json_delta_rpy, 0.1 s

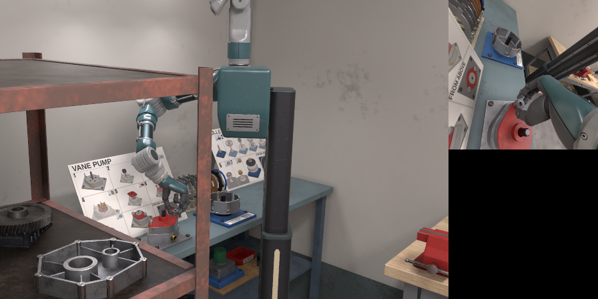R 257 -26 100, -2 0 -100, -92 -39 1, 16, tips 15 29 124, 24 62 126, 6 59 125, -10 43 55, -22 42 51. Base. Camera 49 1605 706, 3 -97 -23, -100 -3 3

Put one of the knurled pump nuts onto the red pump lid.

{"arm": {"position": {"x": 0.1, "y": 0.0, "z": -0.8}, "rotation": {"roll": 0.0, "pitch": -0.2, "yaw": 0.0}, "grip": 0.01}}
